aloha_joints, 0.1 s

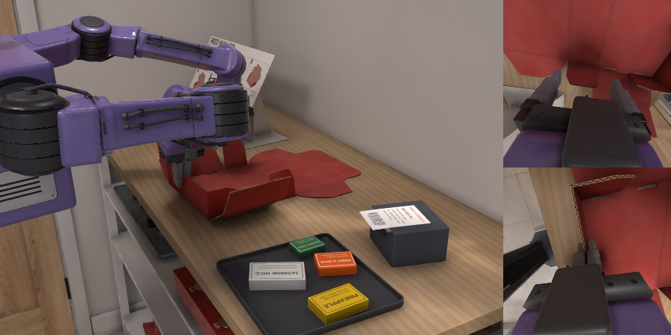R joints 85 5 78 85 -71 -73 14, 447 125 46, 2 26 -97, 100 -7 0, 7. L joints 96 25 66 59 -47 -90 -37, 636 202 81, -1 0 -100, -100 7 1, 94. Torso joints 796. Base. Camera -73 -1025 596, 49 78 -39, 84 -54 -3
[1.675, 0.434, 1.157, 1.026, -0.823, -1.571, -0.645, 1.00, 1.492, 0.095, 1.364, 1.482, -1.242, -1.283, 0.247, 0.08, 0.796, 0.000, 0.000, 0.000]

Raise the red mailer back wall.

[1.603, 0.401, 1.154, 0.958, -0.873, -1.495, -0.698, 1.00, 1.484, 0.094, 1.361, 1.472, -1.248, -1.276, 0.245, 0.06, 0.796, 0.000, 0.000, 0.000]
